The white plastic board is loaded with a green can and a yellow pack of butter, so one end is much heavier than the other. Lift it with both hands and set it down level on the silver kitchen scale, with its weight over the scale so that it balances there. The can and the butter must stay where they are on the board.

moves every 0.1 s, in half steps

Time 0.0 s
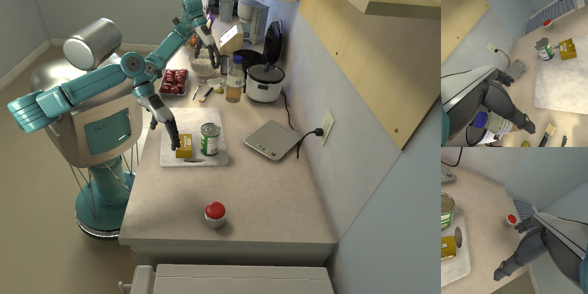C542 R469645417500600500572500430096t515488623i521606624m504606625e389618403 L497635531500600500428500570096t515512623i521394624m504394625e465634601

hold
Lt500501499i500498499
Lt500508497i500491496m500495498
L500500500t499515492i500485491m500486492
Lt500520487i500479485m500484489
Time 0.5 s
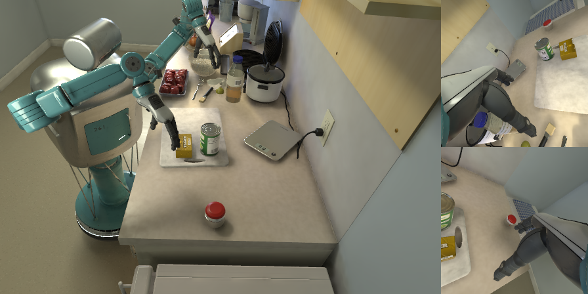C542 R469645417500600500572500430096t515488623i521606624m504606625e389618403 L497635531500600500428500570096t515520620i521387621m504388623e465634601

Lt501517487i500484488m500485489
Lt500510491i500490491m500491492
Lt500504495i500495495m500492493
Lm500495496
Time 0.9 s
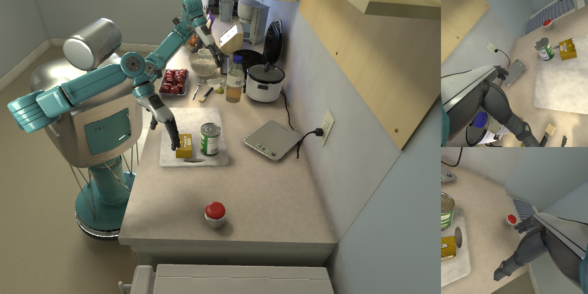C542 R469645417500600500572500430096t515488623i521606624m504606625e389618403 L497635531500600500428500570096t515536607i521371608m504373610e465634601

Rt503498499i500499500m500499500 Li500499499
Rt501492497m500485501
Rt500492497i501486504m500483501
Ri502483503m500483500
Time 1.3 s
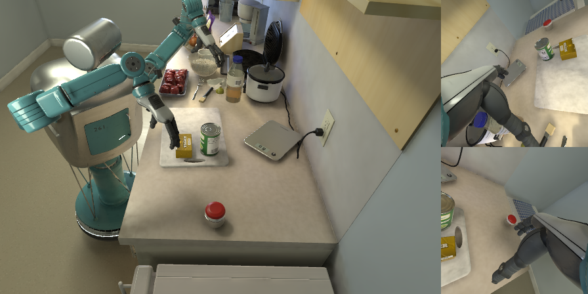C542 R469645417500600500572500430096t516482621i522602625m504594626e389618403 L497635531500600500428500570096t515536606i521370607m504370608e465634601

Ri503483503m500486499
Ri502483501
Ri501483500
Ri500483499
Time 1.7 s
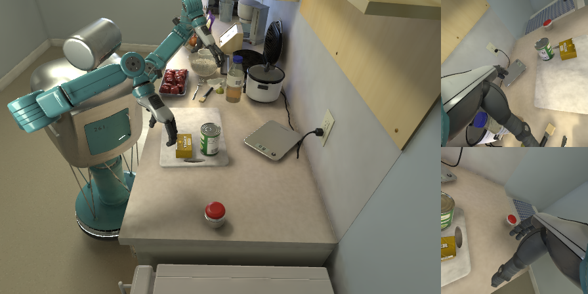C542 R469645417500600500572500430084t516480620i524577628m504581625e389618403 L497635531500600500428500570096t515536606i521370607m504370608e465634601

Ri499483498
Ri498484496
Ri498484495
Ri498484494
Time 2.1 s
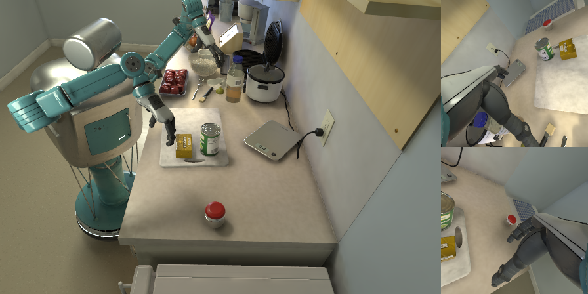C542 R469645417500600500572500430073t516480620i523556624m504580625e389618403 L497635531500600500428500570096t515536606i521370607m504370608e465634601

Ri498485493
Ri498488493
R500498500i498492495 L500498500
R498488502i499495495e498490504 L498488502e500492502
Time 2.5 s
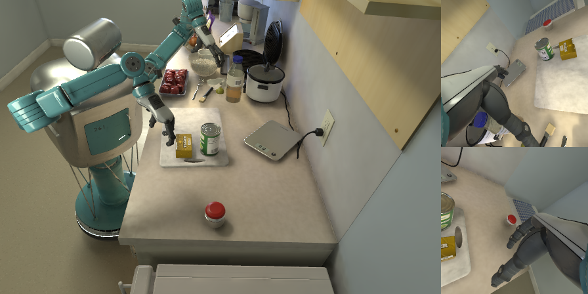C542 R469645417500600500572500430065t516480620i520539616m504580625e389618403 L497635531500600500428500570096t515536606i521370607m504370608e465634601

R496470504i499497496e496476508 L496472504e500476504
R496452504498500498500i500497496e493462514 L496456504e498458506
R498444502i500497496e493456518 L498446502498500498500e494444506
R500446500i500497496e495454518 L500446500e492442506
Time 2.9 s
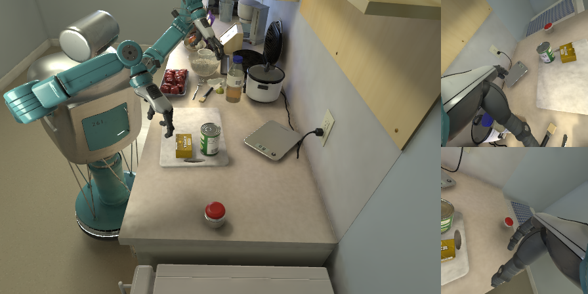C542 R469636418501600499572499430063t516480620i520535611m504580625e388611405 L496626531500600499428501570096t515536606i521370607m504370608e464625602

R500452500i500498496e495456518 L500450500500500500500e494444506
R500456500i500498496e495458516 L500456500e496448504
R502460498i500498496e495460514 L502460498e496450504
R502462496i499499496e495460514 L502460498e496450504
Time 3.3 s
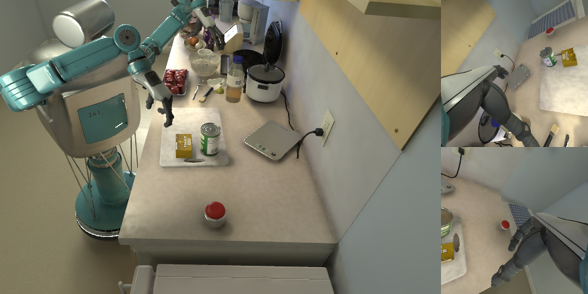C542 R469627418500600499572499430062t516480620i519532605m504580625e386603409 L496617531500600500428500570096t515536606i521370607m504370608e463614602

R502470498502500500500i499499496e495464512 L502468496e500456504
R502484498502500502500i500499496e498476506 L504482496500500500500e506474502
R504498498i500499495
Ri500499495
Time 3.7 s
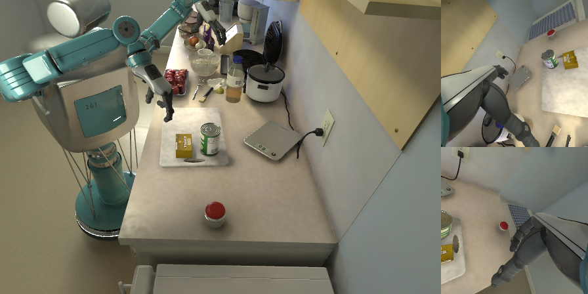C542 R469623417500600500572500430061t516480620i519530599m504580625e386597410 L497612531500600500428500570096t515536606i521370607m504370608e463608603

Ri500499495
Ri500499495 L498498500500500500500
Ri500500495 L498498502
R498500498502500498500i500500495 L502502500
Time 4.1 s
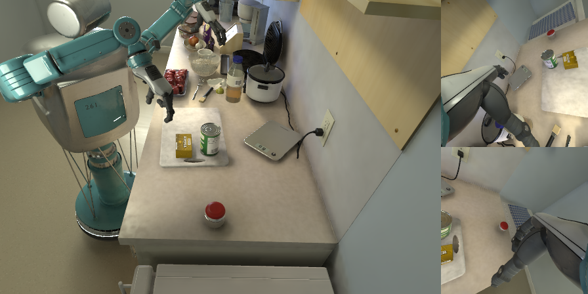C542 R469623417500600500572500430060t516480620i519529592m504580625e386598410 L496612531500600500428500570096t515536606i521370607m504370608e463608603

R491510485506500494500i500500495 L506514494500502500500
R480520471513500491500i500500495 L511530489500506500500
R467534454521500487500i500500495 L519546483500510500500
R457546443527498484500i500501496 L525560481500512500500
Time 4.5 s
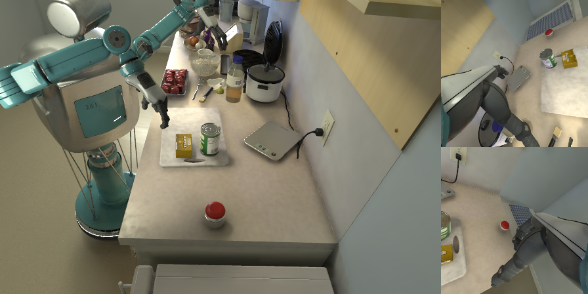C542 R466627412506599508572502430061t516480620i519529586m504580625e379602402 L499618529500600500431500572096t515536606i521370607m504370608e467613602

R452554433529498480500i500501496 L527568480500514500500
R448558429531498480500i500501496 L527572476500516500500
R446562429533498480500i500501496 L527574476500516500500
R446564429533498478500i500501496 L527576480500514498500
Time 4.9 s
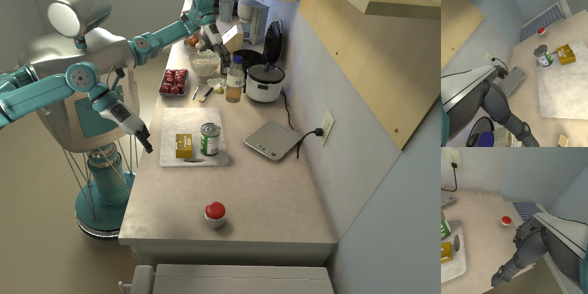C542 R456639399520593530573506432061t516480620i519531580m504580625e360617387 L505633524500600500439500579096t515536606i521370607m504370608e472624602

R446564431533498478500i500502496 L525578481500514500500
R448566431533500480500i500502496 L527578482500514500500
R450566435531500480500i501502496 L527580482500514500500
R451566439531498478500i501502496 L525580483500514498500
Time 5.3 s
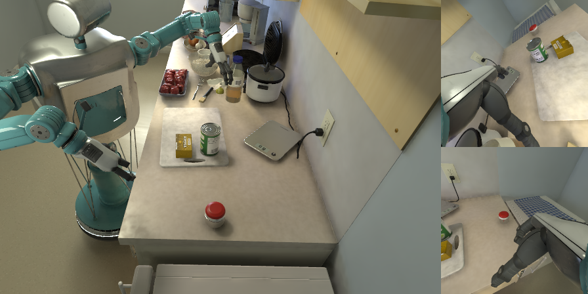C542 R445652386533580550575509435062t516480620i519533575m504580625e341633382 L510649520499600500448500585096t515536606i521370607m504370608e470623603

R455564443533498478500i501502496 L521580485500514498500
R459564448533498478500i500502496 L521582485500514500500
R463562454533498478500i500502496 L521582487500512500500
R466562462531498480500i500503497 L519584489500510500500
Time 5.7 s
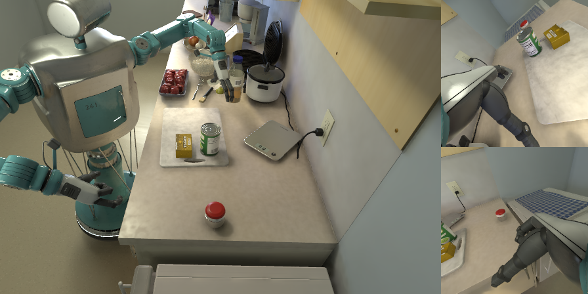C542 R437664376544560567578512438064t516480620i520536570m504580625e329645383 L514666517500600500456500590096t515536606i521370607m504370608e472624602

R470560470531498480500i500503497 L515586491
R475556479529500480500i500503497 L513586491
R483548489521500485500i501503497e491534510 L510582495
R490538499512500493500i501503497 L506576496
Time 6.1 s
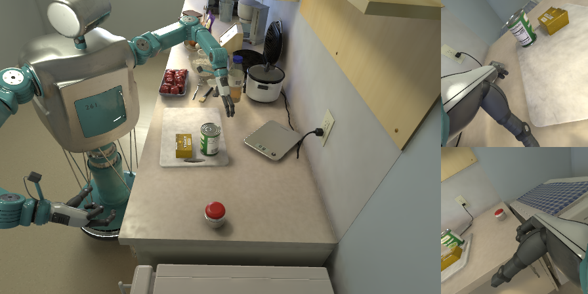C542 R432675372550540577580513441066t516480620i520540565m504580625e326654386 L517684515499600500459500591096t515536606i521370607m504370608e475627600

R498524502 L504564498
R500512502 L502550498
L500536498
L500526500
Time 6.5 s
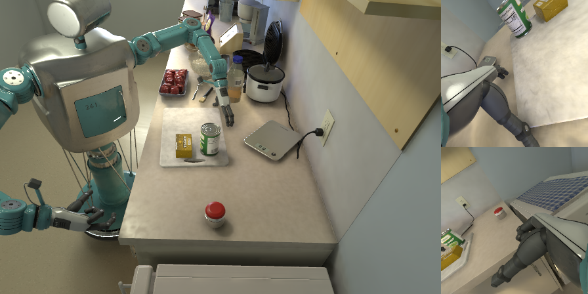C542 R431678372551537578580513441067t516480620i521542564m504580625e326656386 L518695514500600500459500591096t515536606i521370607m504370608e476629599

L500514500
L500510502m500501501
R502500500
hold
Lm500502502
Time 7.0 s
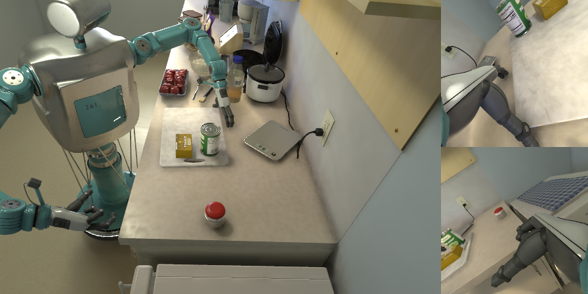C542 R431678372551537578580513441067t516480620i521542564m504580625e326656386 L518695514501600499458501591096t515537606i521370607m504368607e476629599

L498508500
L494506496
L488504493m500503502
L483502489
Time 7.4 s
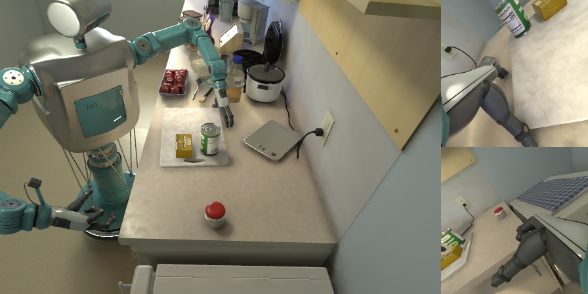C542 R431678372551537578580513441067t516480620i521542564m504580625e326656386 L517695514501600499458501591096t513536606i521370607m503369607e476629599

L479500485
L479500485m502503502
L479500483
L479500477500502500500t503500501
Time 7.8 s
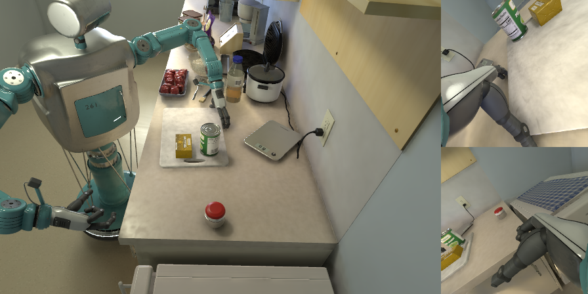C542 R431677372551538578580513441067t516480620i521542564m504580625e325656386 L513695511500600500459500591096t513536606i521370607m504371609e477630598

L478502467t504500501
L474502460t504500501
L469502454500502502500m501500500
L463502450
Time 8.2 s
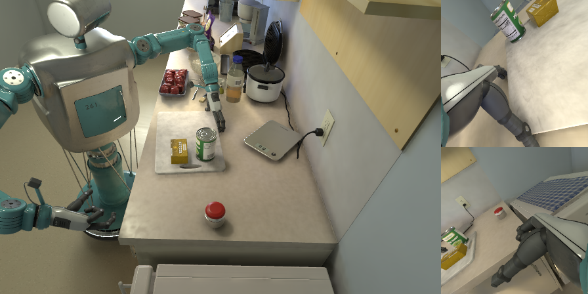C542 R431678372551538578580513441067t516480620i521542564m504580625e325656386 L508695503500600500460500592096t516537607i520370607m505371609e480634595

L461502444500502500500t502499500
L459502442500504500500i502500500m500499500
L459502442
L457502441498504500500t500499500
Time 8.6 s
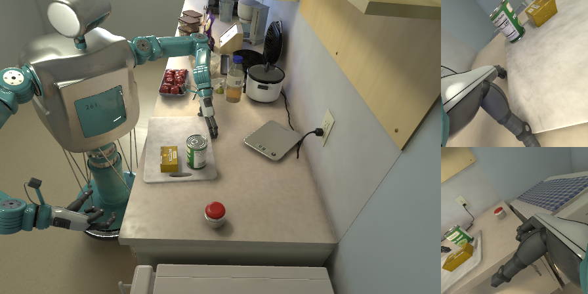C542 R431678372551538578580513441067t516480620i521542564m504580625e325656386 L500695492500600500461500592096t517537606i520370607m505369608e485642588

L457502441i503501500
L457502439500504500500e529536444
L459502442500504500500i503500501e525536441
L461500444t500498502i503500501m499500500e521536441
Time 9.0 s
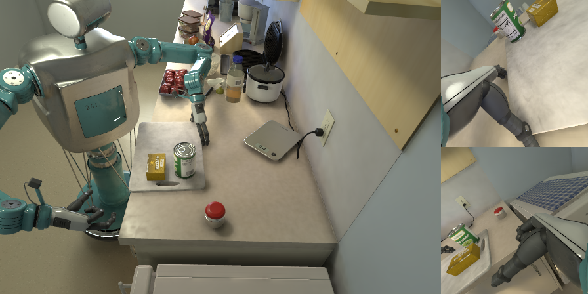C542 R431678372551538578580513441067t516480620i521542564m504580625e325656386 L492695480500600500463500593096t516537605i521370607m504369608e491650577

L463502450500504500500t499498502
L467502454
L472502462t499498502
L478502469500504500500
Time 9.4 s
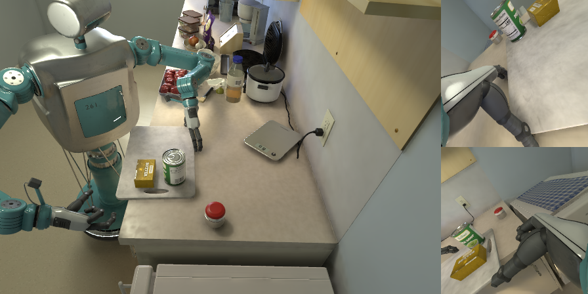C542 R431678372551538578580513441067t516480620i521542564m504580625e326656386 L486695472500600500464500593096t515536606i521370607m504369608e494656567

L483502477
L487502481m501500500
hold
L494502494t501498501
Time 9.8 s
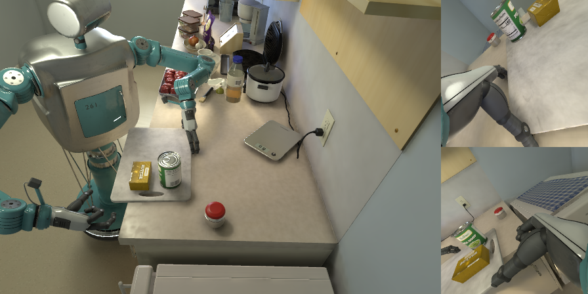C542 R431678372551537578580513441067t516480620i521542564m504580625e326656386 L484695469500600500465500594096t514536606i521370607m504369608e494658562

hold
L498502498i502501501m500501500
Lt502498502
hold
L496502496
L492502492
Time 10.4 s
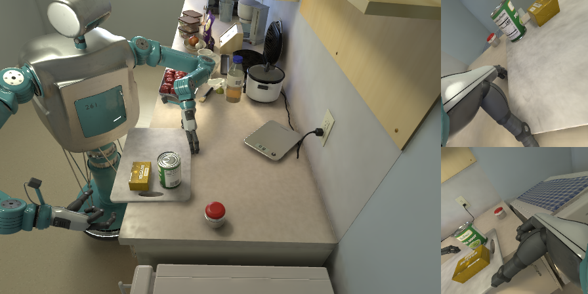C542 R431678372551537578580513441067t516480620i521542564m504580625e326656386 L483695469500600500465500594096t515537606i522370607m504370608e494658562

L489502483500502500500
L485502477
L480502469500504498500i501502501
L476502461m500499500
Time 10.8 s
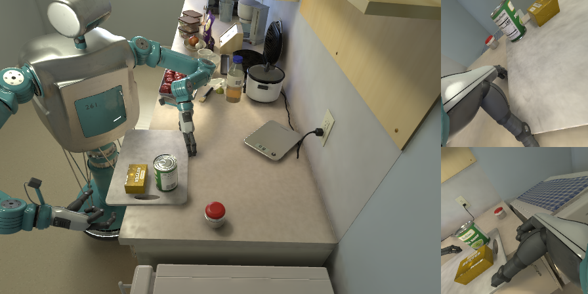C542 R431678372551538578580513441067t516480620i521542564m504580625e326656386 L481695465500600500466500594096t515537606i521370607m504370608e495660556

L472502456500504500500
L472502456498506500500i501501500
L474502460
L478502467500504500500m500501500
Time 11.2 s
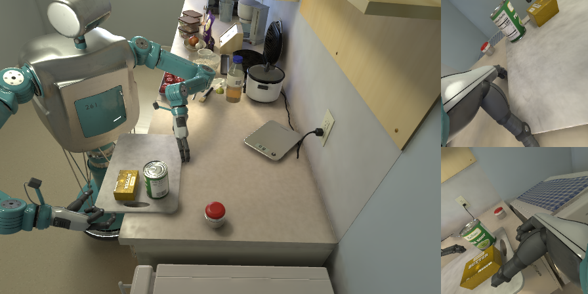C542 R431678372551538578580513441067t516480620i521542564m504580625e326656386 L476695456500600500468500595096t516537606i521371607m504369608e495663546

L484502473
L487502481
L496494492
L506480506i502500501
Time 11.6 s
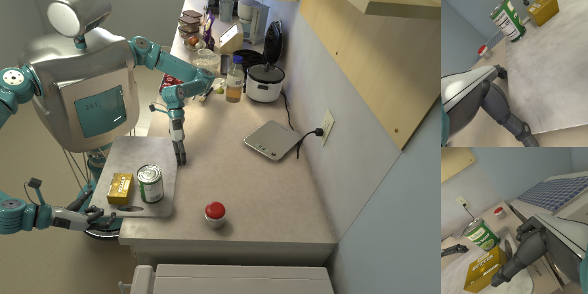C542 R431678372551538578580513441067t516480620i521542564m504580625e326656386 L473695453500600500469500595096t516536606i521371607m504370608e494664541

L515458515e511470515
L515434517t499500500i500500501
L513416513t499501499i499500500
L506406506500502500500
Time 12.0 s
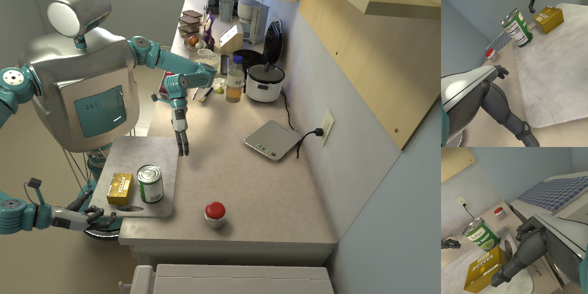C542 R431678372551537578580513441067t516480620i521542564m504580625e325656386 L476682455500600500469500595096t515535607i522371608m504370608e497657543

L502404500t500501499
L496410496
L494428496
L496446496
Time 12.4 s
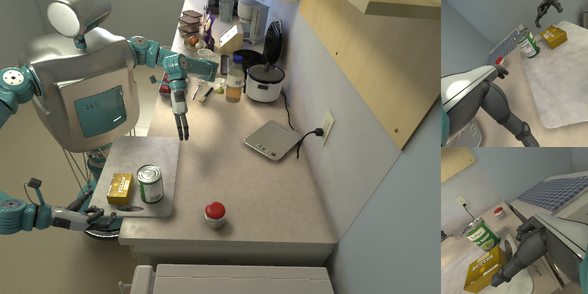C542 R431678372551537578580513441067t516480620i521542564m504580625e326656386 L476664455500600500470500595096t515536606i522371607m504370608e499648537

L498466498
hold
hold
hold
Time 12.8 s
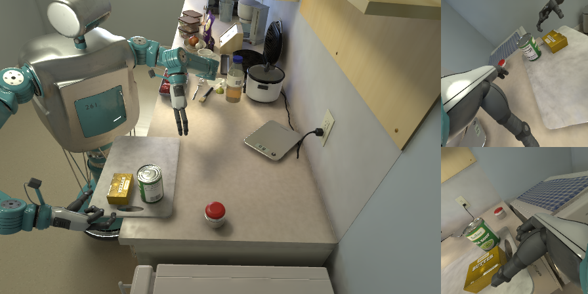C542 R431678372551537578580513441067t516480620i521542564m504580625e326656386 L475660455500600500470500595096t515536606i522371607m504370608e499646535

Lt505497506i501505506m500505507
Lm500508507
Lt504497505i501515508m499512506
Lt498496504i502515508m499514506
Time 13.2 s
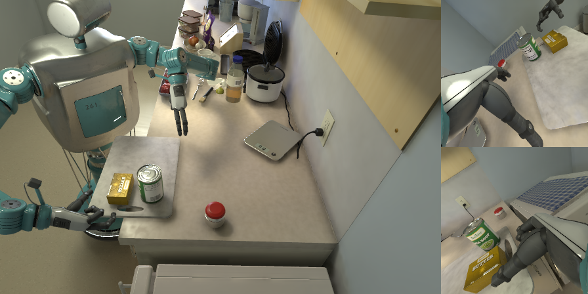C542 R431678372551537578580513441067t516480620i521542564m504580625e326656386 L475660455500600500470500595096t520533613i523382615m504380615e499646535

Li504516507m500513505
Li504516505m500511504
Li503517504m500512504
Li501516503m500511504
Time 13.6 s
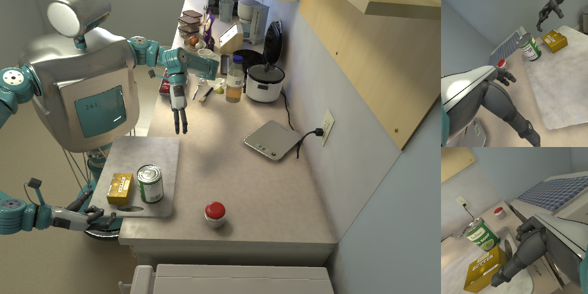C542 R431678372551537578580513441067t516480620i521542564m504580625e326656386 L475660455500600500470500595096t517528616i527402622m503396621e499646535

Li499516501m500511503
Li498516500m500512502
Li498516499m500512502
Li498516498m501512501
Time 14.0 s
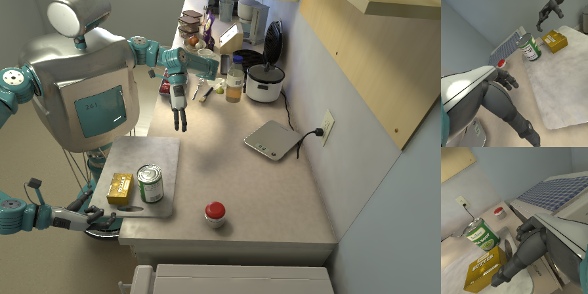C542 R431678372551537578580513441067t516480620i521542564m504580625e326656386 L475660455500600500470500595096t517528616i525423623m504411625e499646535

Li498515497m501511501
L500498498i498515496
L498496494496500500500i498514495e500492498
L495494484492498498500i498514494e502490500
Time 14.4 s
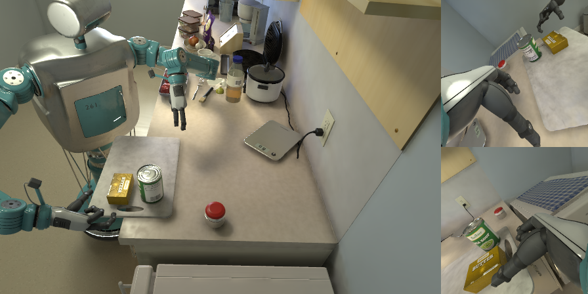C542 R431678372551537578580513441066t516480620i521542564m504580625e326656386 L475660454500600498470502595082t517528616i523442617m504420625e499645535

L492488473486498497500i498513493e502486496
L486482463480498497500i498513492e502484494
L481476455474500498500i498512491e502480494
L473470448468502498500i499511491e500474492
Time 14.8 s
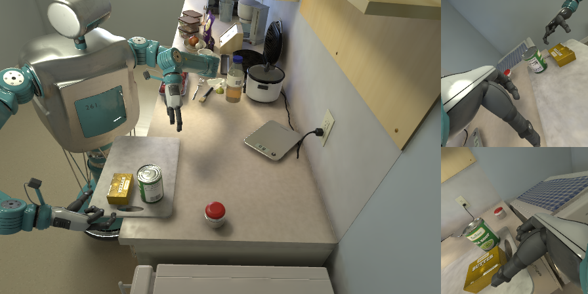C542 R431678372551537578580513441066t516480620i521542564m504580625e325656386 L472656445502599483469517594074t517528616i520459607m504420625e499642534

L465464444464504498500i499510490e500468492
L453460441460508498500i499509489e501464490
L441458443458514500500i499507491e500460492
L429456448458522502500i499504492e498456492
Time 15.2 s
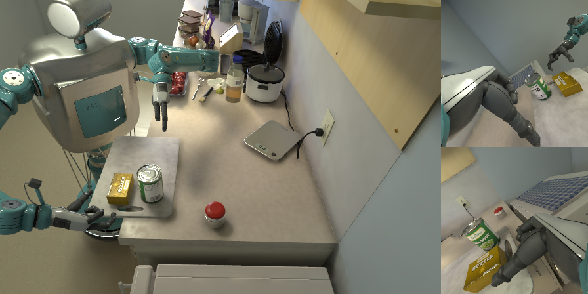C542 R431678372551537578580513441066t516480620i521542564m504580625e325656386 L461647432500590457476542587068t517528616i519470594m504420625e499634531

L414458457460530504500i500502494e498450496
L399464472464538506500i500500495e494448494
L388476490469546508500i500500495e492448496
L383492509477554509500i500499496e490440501
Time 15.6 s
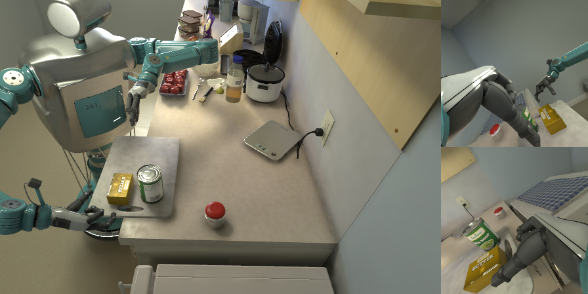C542 R431678372551537578580513441066t516480620i521542564m504580625e326656386 L440640427482577439497562579068t517528616i519471587m504420625e498624530

L380512533490562507500i500499496e486438501
L382532559502566506500i500499496e486440505
L395548582514568503500i500499495e482438507
L412550597520570493500i500499495e478436507
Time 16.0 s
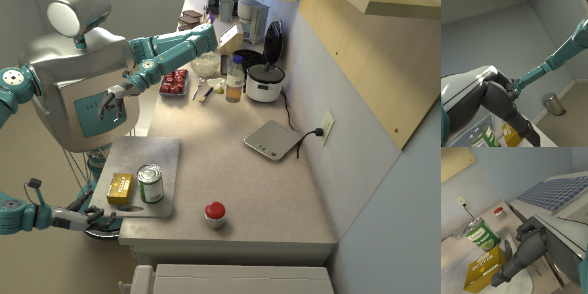C542 R431678372551537578580513441066t516480620i521542564m504580625e326656386 L416647441455578456531560574069t517528616i519469581m504420625e495611531

L426540600513574479500i500499496e476438503
L439518591494580462500i500499496e474446495
L454498575473590446500i500498496e475454487
L471490558456596435500i501498496e475462479
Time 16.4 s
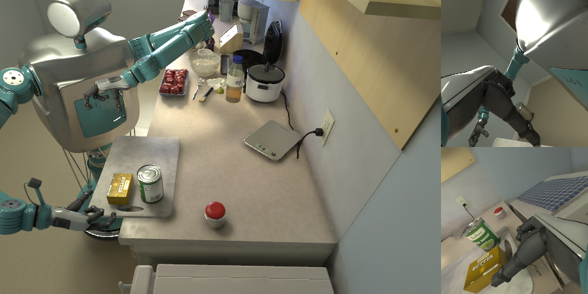C542 R431678372551537578580513441066t516480620i521542564m504580625e326656386 L405650460461588474581546535070t517528616i519467575m504420625e490600530

L489486543448598431500i501498496e475466477
L506486530446594429500i501498496e473466476
L523488517450586429500i500498496e473470476
L538490506458578429500i500498496e473472476
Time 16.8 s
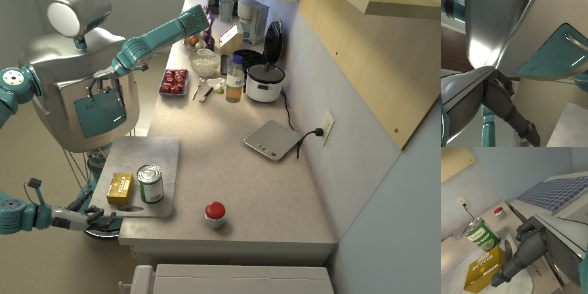C542 R431678372551537578580513441066t516480620i521542564m504580625e325656386 L408648465485590458594500466071t517528616i520465570m504420625e485593526

L550496501468570428500i500497497e471470478
L564506500480560429500i500497497e469470478
L576520502494550430500i500497497
L588534511508540430500i501497497
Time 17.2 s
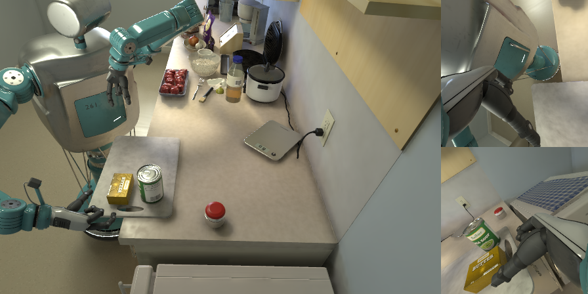C542 R431678372551537578580513441066t516480620i521542564m504580625e326656386 L423651465510586450561455435073t517528616i520461566m504420625e479588522

L593540521518530433500i501497497e459466482
L587534527521520443500e461468486
L573522526521512455500e467474488
L557512521518508465500e475482491
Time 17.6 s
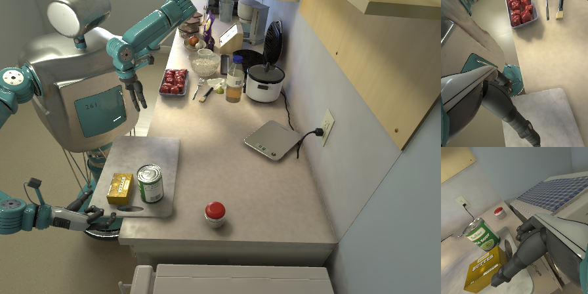C542 R431678372551537578580513441066t516480620i521542564m504580625e326655386 L441657470536584458533447422074t517528616i521458564m504420625e473582520

L541506514513506475500e480488493
L523504509509502484500e488492495
L510502505e492494498
L502500502e498498498
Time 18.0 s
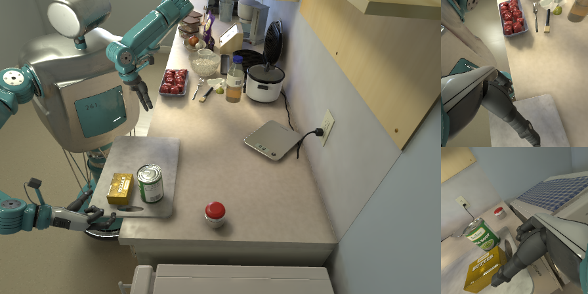C542 R431678372551537578580513441066t516480620i521542564m504580625e325656386 L446658472543582462527448419074t517528616i521458563m504420625e470580519

L500500500
hold
hold
L494510500
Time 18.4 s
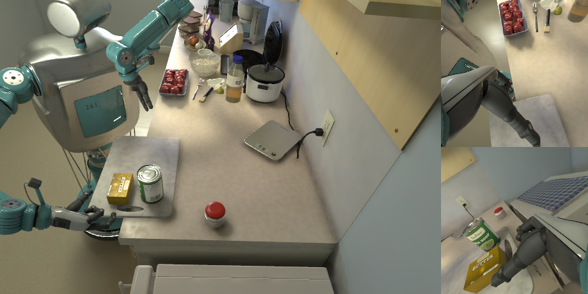C542 R431678372551537578580513441066t516480620i521542564m504580625e326656386 L446658472543582462527448419074t517528616i521458563m504420625e470580519

R498502500 L488520499
R496504500500498500500 L482536497
R496508500 L476548495
R496510500500498502500 L474560495
